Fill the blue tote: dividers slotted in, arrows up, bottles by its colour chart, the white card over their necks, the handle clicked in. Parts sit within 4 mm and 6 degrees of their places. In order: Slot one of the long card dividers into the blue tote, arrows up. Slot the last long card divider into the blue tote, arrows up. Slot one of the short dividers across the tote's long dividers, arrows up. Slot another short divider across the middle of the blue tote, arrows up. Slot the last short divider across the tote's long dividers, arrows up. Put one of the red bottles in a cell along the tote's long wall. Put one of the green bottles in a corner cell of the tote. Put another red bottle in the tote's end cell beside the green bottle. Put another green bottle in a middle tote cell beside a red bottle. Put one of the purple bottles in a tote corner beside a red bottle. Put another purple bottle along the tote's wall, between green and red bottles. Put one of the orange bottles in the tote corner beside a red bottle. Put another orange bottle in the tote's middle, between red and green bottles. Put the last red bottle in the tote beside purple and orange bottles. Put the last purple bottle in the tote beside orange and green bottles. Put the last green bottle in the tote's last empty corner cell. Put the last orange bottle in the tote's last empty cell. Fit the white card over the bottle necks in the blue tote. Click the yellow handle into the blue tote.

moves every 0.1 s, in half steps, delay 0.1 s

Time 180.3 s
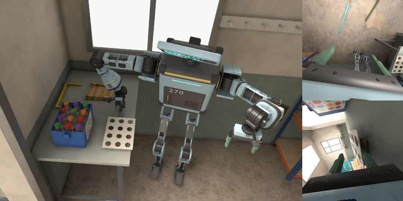C542 R461802538496525403500597525054e429719588 L618726422500600500403500524110e670703469

hold
R500500500500500500494
hold
R500500500500500500494
hold
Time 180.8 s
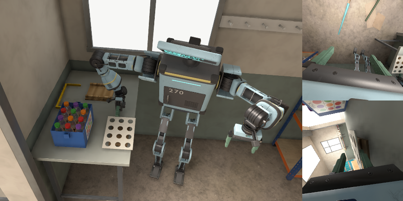C542 R461802538496525403500597525036e429719588 L618726422500600500403500524110e670703469

R500500500500500500494
hold
R500500500500500500494
hold
R500500500500500500494
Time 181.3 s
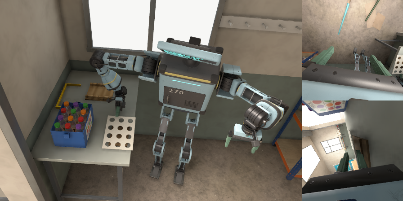C542 R461802538496525403500597525024e429719588 L618726422500600500403500524110e670703469

hold
R500500500500500500494
hold
R500500500500500500496
hold
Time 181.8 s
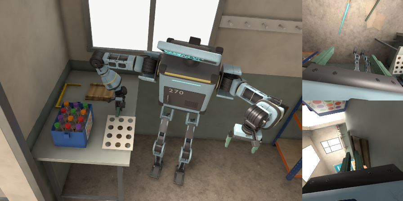C542 R461802538496525403500597525007e429719588 L618726422500600500403500524110e670703469

R500500500500500500497
hold
R500496500
R500474500
R500448500502500499497
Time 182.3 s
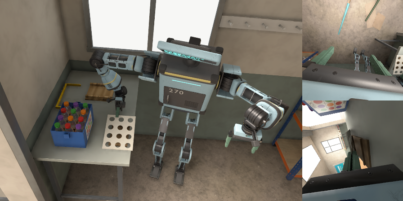C542 R461801538496525403500597525002e429719588 L618726422500600500403500524110e670703469

R500418500
R497396499
R488388499497500499504
R473390500494500501500
R445406501492500502500
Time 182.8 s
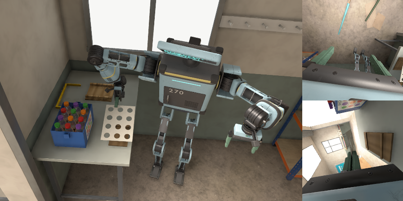C542 R460776538496526403501597526002e430699566 L618726422500600500403500524110e670703469

R416422502489500501500
R397448505487500500500
R386468506487500500500
R382478506487500500500
R380482507487500500500
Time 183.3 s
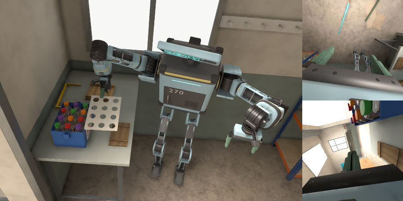C542 R431760540497515401500599515002e437684556 L618726422500600500403500524110e670703469

R380484507487502500500
R380482507487502500500
R383486508487502502500
R383494508487502502500
R400524506489502501500
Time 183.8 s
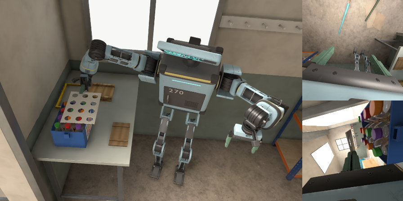C542 R399756542497503400499600503002e433690566 L618726422500600500403500524110e670703469

R421552504491502500500
R453560504
R481552503
R496530502
hold
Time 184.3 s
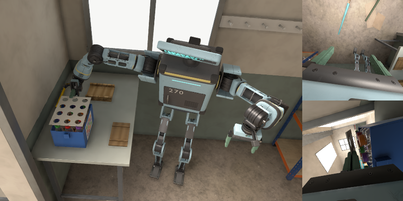C542 R388767543496499400499600499002e429703576 L618725422500600500403500524110e670703469

hold
hold
R499512498
R498522496
R499522498498502501500
R500518500
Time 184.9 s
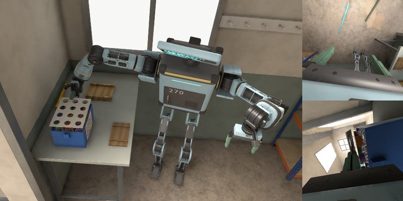C542 R388771542496499400499600499002e429707578 L618726422500600500403500524110e670703469

R500516500
R500514500502500499500
R500514500506500499500
R500512500509500500500
R500508500506500499500
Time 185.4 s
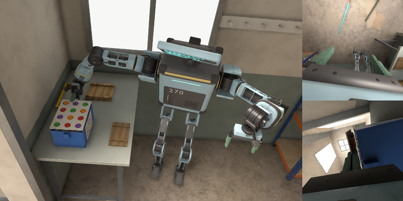C542 R388775542496502400499600502002e428708579 L618725422500600500403500524110e670703469

hold
hold
hold
R500498500500500500510
R502498499500500500508
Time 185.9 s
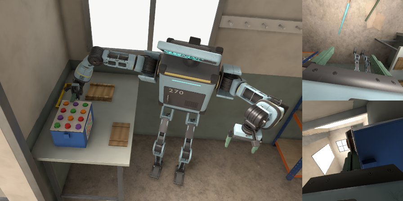C542 R388776542495504400499600504003e428708579 L618725422500600500403500524110e670703469

R502500499
hold
R499500507
R499500521
R500500531
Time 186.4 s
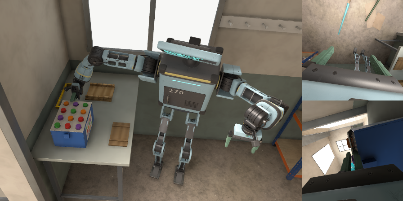C542 R388775544496504400499600504010e428709580 L618726422500600500403500524110e670703469

R502500535
R500504549507500501500
R494512572517502503500
R487520590531504504505
R481528599548506507500
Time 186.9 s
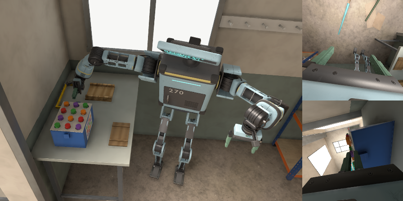C542 R388777558494513401498599513010e428710581 L618726422500600500403500524110e670703469

R478532603557506507508
R476534604560506508500
R475532605560508508503
R475532609562508507500
R476532613562508507504
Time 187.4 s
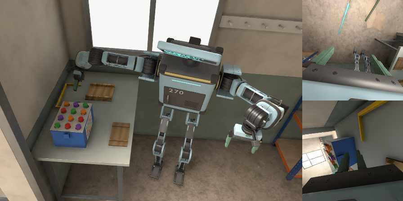C542 R381787591486567427495573568021e428709578 L618726422500600500403500524110e670703469

R476530611560506508500
R476528611560506508503
R476528613560508508500
R476526611560508508503
R476524608558506509500
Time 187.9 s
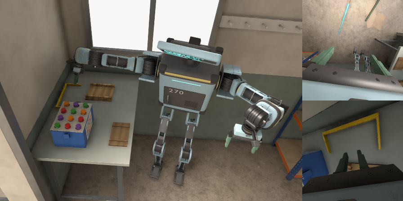C542 R374795622477594475497525597031e428712577 L618726422500600500403500524110e670703469

R483524587546504506500
R490532552529504503500
R496530522514502502500
hold
R500502500
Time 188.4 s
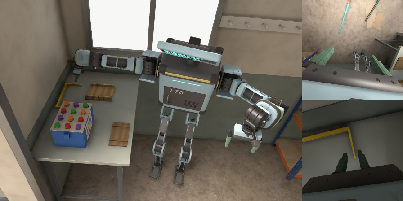C542 R372801635473596499499501600031e428715579 L618725422500600500403500524110e670703469

hold
hold
R500518500500502500497
R500536500500502500495
R500546500
R500546500
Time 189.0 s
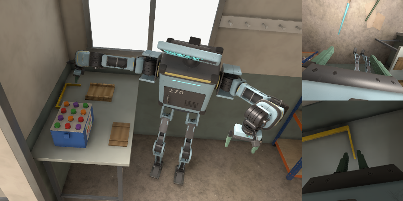C542 R372806635473596499500501600026e428716582 L618726422500600500403500524110e670703469

R502542499
R502534499
R500520500
R500506500500500500492
R500500500
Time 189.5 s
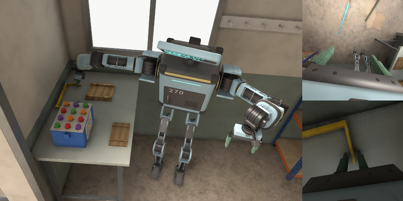C542 R372815635473596499500501600026e429719586 L618725422500600500403500524110e670703469

hold
R500500500500500500492
hold
R500500500500500500496
hold
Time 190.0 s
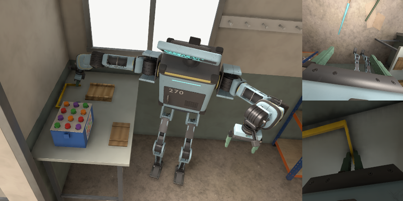C542 R372815635473596499500501600006e429719586 L618726422500600500403500524110e670703469

R500500500500500500497
hold
hold
R504500500
R520500499
